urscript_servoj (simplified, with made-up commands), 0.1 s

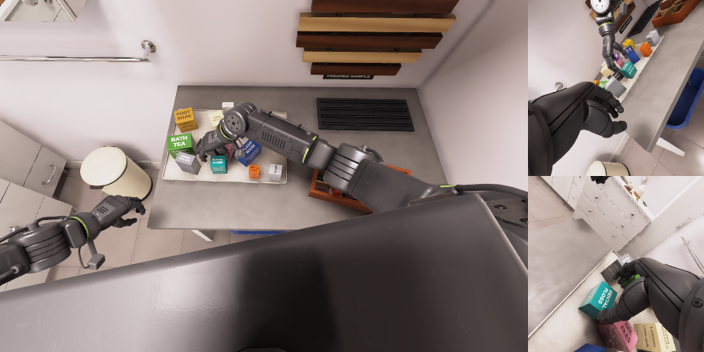R joints 37 8 -57 69 59 -56 -42, 485 68 84, 0 0 -100, 17 99 0, 58, tips 13 4 105, 20 75 105, 5 74 105, -8 34 56, -18 33 50. L joints 4 88 -58 125 2 -12 57, 323 284 140, 8 -6 -99, -78 61 -10, 12, tips 13 -26 105, 20 -52 105, 6 -51 105, -9 -34 56, -18 -33 50. Torso joints 881. Base. Head -12 66. Camera 111 -10 728, 40 -8 -91, -20 -98 0
right: servoj([0.6490, 0.1418, -0.9989, 1.1983, 1.0222, -0.9803, -0.7324])
right: rq_move(73)
right: set_thumb([0.013, 0.004, 0.105])
right: set_index([0.020, 0.075, 0.105])
right: set_middle([0.005, 0.074, 0.105])
right: set_ring([-0.008, 0.034, 0.056])
right: set_little([-0.018, 0.033, 0.050])
left: servoj([0.0694, 1.5322, -1.0068, 2.1873, 0.0315, -0.2177, 0.9974])
left: rq_move(216)
left: set_thumb([0.013, -0.026, 0.105])
left: set_index([0.020, -0.052, 0.105])
left: set_middle([0.006, -0.051, 0.105])
left: set_ring([-0.009, -0.034, 0.056])
left: set_little([-0.018, -0.033, 0.050])
set_torso([0.881])
set_base([0.000, 0.000, 0.0000])
set_head([-0.2025, 1.1511])

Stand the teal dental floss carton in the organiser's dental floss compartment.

right: servoj([0.6469, 0.1432, -0.9988, 1.1974, 1.0228, -0.9781, -0.7351])
right: rq_move(71)
right: set_index([0.020, 0.075, 0.106])
right: set_middle([0.005, 0.075, 0.105])
right: set_little([-0.018, 0.033, 0.049])
left: rq_move(217)
left: set_thumb([0.013, -0.026, 0.104])
left: set_middle([0.006, -0.051, 0.104])
set_base([0.000, 0.000, -0.0002])
set_head([-0.2023, 1.1497])
